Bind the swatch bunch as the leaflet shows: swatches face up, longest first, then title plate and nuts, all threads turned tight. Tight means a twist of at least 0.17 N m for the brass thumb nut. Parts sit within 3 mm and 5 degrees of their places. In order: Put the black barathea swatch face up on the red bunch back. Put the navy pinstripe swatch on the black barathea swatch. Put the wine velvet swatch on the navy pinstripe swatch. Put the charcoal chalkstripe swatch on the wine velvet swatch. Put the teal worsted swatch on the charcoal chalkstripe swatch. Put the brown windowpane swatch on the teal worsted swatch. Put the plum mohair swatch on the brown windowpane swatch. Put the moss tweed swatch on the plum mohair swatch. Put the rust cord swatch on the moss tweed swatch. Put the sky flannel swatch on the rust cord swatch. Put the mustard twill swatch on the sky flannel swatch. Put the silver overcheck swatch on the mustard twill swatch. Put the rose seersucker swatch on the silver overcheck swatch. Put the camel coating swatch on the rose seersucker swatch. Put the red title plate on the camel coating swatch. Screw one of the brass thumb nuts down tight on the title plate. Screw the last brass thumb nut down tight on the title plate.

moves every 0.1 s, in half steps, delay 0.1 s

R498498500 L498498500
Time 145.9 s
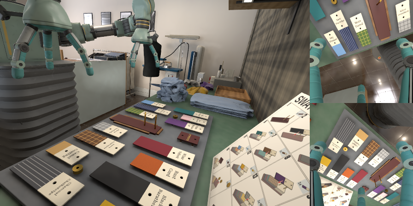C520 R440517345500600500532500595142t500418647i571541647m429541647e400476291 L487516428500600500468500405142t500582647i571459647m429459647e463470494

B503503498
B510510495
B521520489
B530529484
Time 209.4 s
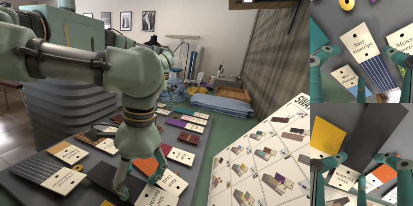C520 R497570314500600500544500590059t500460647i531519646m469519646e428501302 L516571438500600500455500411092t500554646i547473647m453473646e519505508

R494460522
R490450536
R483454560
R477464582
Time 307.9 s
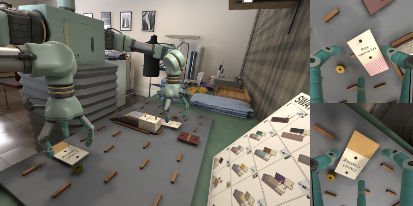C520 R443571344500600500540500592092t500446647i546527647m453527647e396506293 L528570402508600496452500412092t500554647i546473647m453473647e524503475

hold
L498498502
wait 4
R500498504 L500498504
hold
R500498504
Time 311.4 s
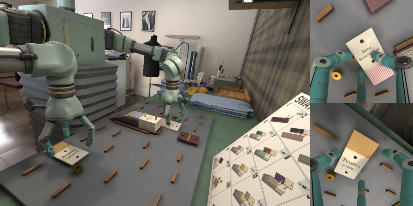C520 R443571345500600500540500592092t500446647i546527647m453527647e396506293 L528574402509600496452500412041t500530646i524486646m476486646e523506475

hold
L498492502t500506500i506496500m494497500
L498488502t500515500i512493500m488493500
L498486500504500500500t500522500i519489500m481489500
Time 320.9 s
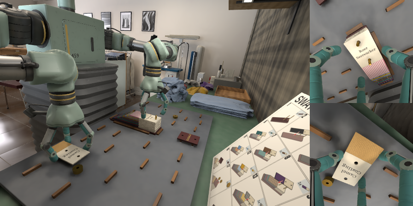C520 R443575344500600500540500592074t500453647i538523646m463523646e396508293 L503559392500600500454500411091t500554647i546473647m454473647e522499459

R506460510t500507499 L538470536500514500500i500500499
R516448518 L553484547500520500500
R536452536 L565496555500524500500
R559462551500502500500i498495500m501496500 L571498559500526500500
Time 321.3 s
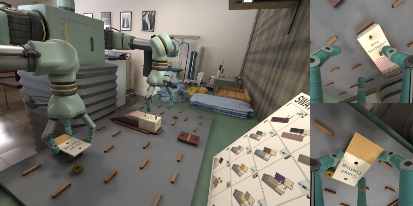C520 R446567347500600500540500592074t500453647i538523646m463523646e401505293 L511555399500600500445500417091t500554647i546473646m454473647e524494468

R577470567 L573498559500526500500e507492564
R587472575500504500500e631496542 L573498559500526500500
R591470579 L571498559500526500500
R593466581 L571494559500526498500
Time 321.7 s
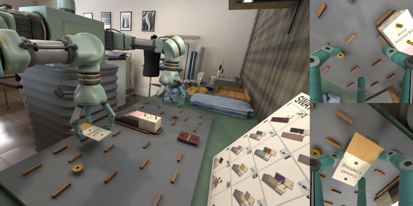C520 R461562359500600500542500591074t500453647i538523647m463523646e424505300 L525555409499600500432500427091t500554647i546473646m454473647e525491480

R591470581500502500500i498494499m500495500 L569498559500526498500
R591472581 L567498559500526500500
R591474581500504500500 L563496553500522500500
R591478581 L553496545500520500500
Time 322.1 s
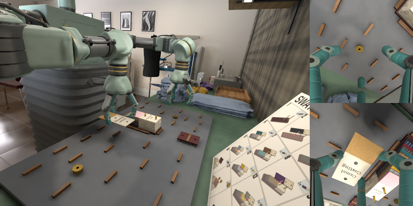C520 R478558374499600499543501590074t500452647i538523646m462522646e444503314 L537555420499600500421499439091t500554647i546473646m454473647e524489489

R591484581 L538498534500514500500
R589492577500502498500 L524498522500510500500
R579498567
R563502555
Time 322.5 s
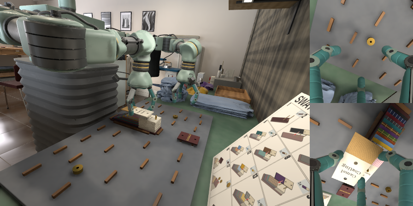C520 R494556388499600499544501590074t500452647i538523646m462522646e458501329 L543555425499600500417499445091t500554647i546473646m454473647e524488492

R540508535502502498500
R520514518
R506514506
hold
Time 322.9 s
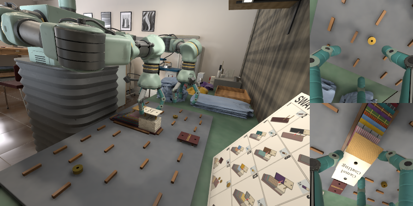C520 R500559393499600500545500589074t500452647i538523646m462522646e462503335 L543555425499600500417499445091t500554647i546473646m454473647e524488492

L498496500
hold
hold
hold
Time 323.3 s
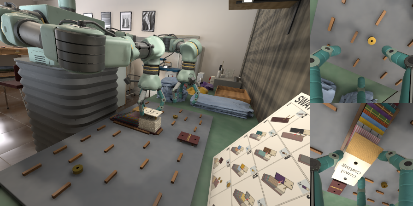C520 R500559394500600500545500589074t500452647i538523646m462522646e462503335 L543555425499600500417499445091t500554647i546473646m454473647e524488492

hold
R496498496 L496496496
hold
R496496496
R496496498
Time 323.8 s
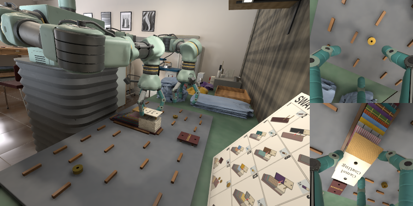C520 R500559393500600500545500589074t500452647i538523646m462522646e462503334 L543555424499600500417499445091t500554647i546473646m454473647e524488492

hold
hold
R496498498500498500500
R494500498500496500500
R494504498
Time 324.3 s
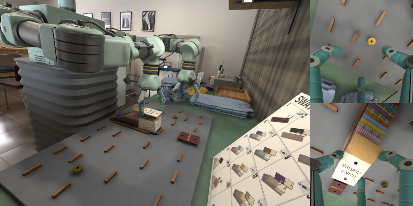C520 R500559393500600500544500590074t500452647i538523646m462522646e462503334 L543555424499600500417499445091t500554647i546473646m454473647e524488492

R494508500
R496512500
R498514500
R498512500
